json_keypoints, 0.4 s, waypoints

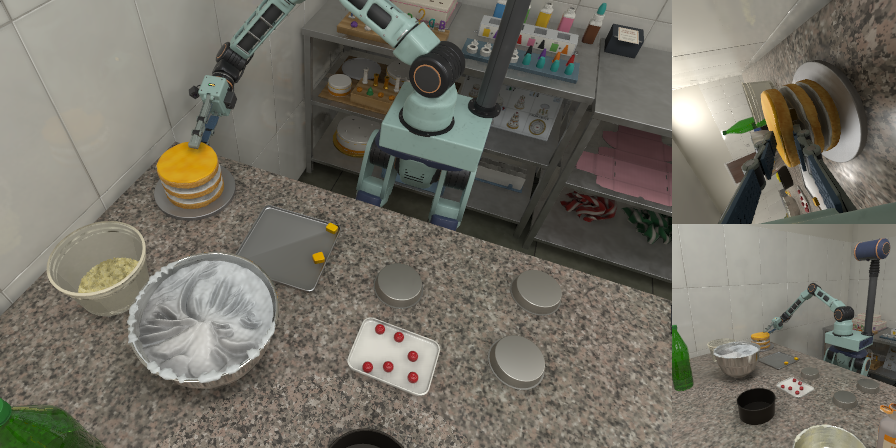R 337 -521 977, 93 14 -34, -34 -4 -94, 28. Base. Camera 1096 137 1784, -61 -22 -76, -37 93 3
{"arm": {"points": [225.1, -537.1, 1018.3, 344.9, -519.9, 999.8, 328.6, -521.8, 954.7]}, "base": [0.0, 0.0, 0.000]}

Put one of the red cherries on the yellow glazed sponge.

{"arm": {"points": [221.7, -537.7, 1018.6, 341.7, -520.5, 1000.6, 324.8, -522.4, 954.0]}, "base": [0.0, 0.1, 0.000]}
